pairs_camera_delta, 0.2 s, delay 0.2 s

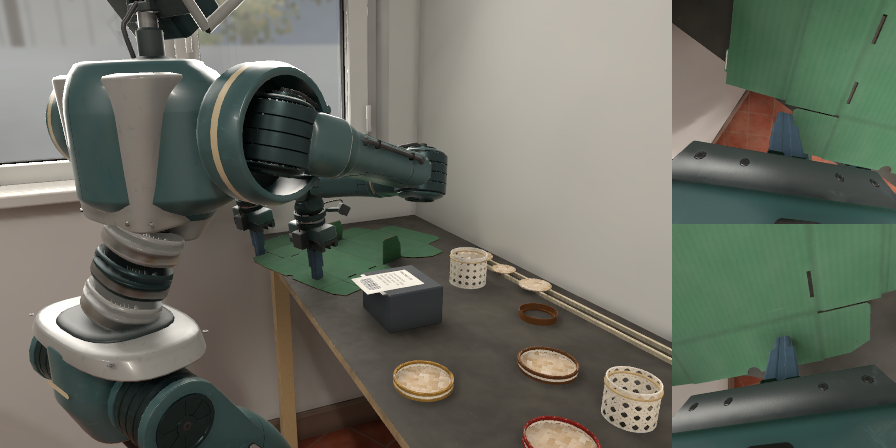R -42 111 1166, 10 93 36, 69 19 -70, 0. L -197 70 1334, 12 91 39, 70 20 -68, 0. Base. Camera 454, -2 -96 -29

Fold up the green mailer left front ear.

R: position x=+0 y=+13 z=+4 rotation rx=+0.1 ry=-0.1 rz=+0.2 grip=+1 | L: position x=+4 y=-8 z=-6 rotation rx=-0.3 ry=+0.2 rz=+0.0 grip=+1 | base forward=+0 left=+0 turn_left=+0.0
